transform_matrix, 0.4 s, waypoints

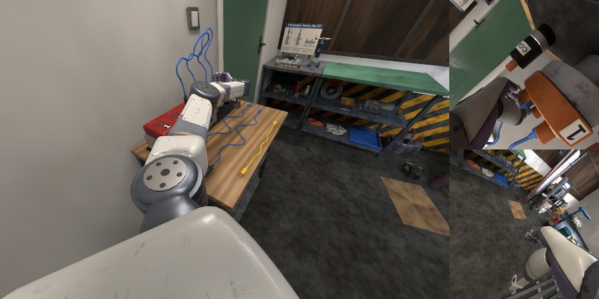R 574 -116 138, 0 0 -100, 100 0 0, 96, tips 15 -12 123, 21 106 124, 4 106 125, -13 107 122, -28 104 102. L 416 906 167, -74 67 -4, -67 -73 10, 10, tips 15 -36 124, 21 -62 126, 3 -61 126, -12 -56 121, -28 -57 110. Base. Head 64 43. Camera 86 75 482, 32 65 -69, 90 -44 0
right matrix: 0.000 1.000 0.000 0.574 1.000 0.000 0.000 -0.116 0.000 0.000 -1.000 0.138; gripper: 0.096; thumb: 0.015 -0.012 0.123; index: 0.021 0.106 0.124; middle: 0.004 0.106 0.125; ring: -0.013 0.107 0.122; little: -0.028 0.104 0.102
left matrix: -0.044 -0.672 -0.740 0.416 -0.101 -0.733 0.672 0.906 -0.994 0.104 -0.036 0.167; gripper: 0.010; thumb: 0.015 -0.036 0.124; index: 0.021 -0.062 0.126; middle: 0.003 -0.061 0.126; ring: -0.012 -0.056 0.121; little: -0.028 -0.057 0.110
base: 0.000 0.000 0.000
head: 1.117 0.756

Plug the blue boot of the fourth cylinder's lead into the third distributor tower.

left matrix: -0.036 -0.672 -0.739 0.417 -0.104 -0.733 0.672 0.906 -0.994 0.101 -0.043 0.167; gripper: 0.040; thumb: 0.015 -0.018 0.124; index: 0.021 -0.074 0.126; middle: 0.004 -0.073 0.125; ring: -0.013 -0.073 0.121; little: -0.027 -0.075 0.109
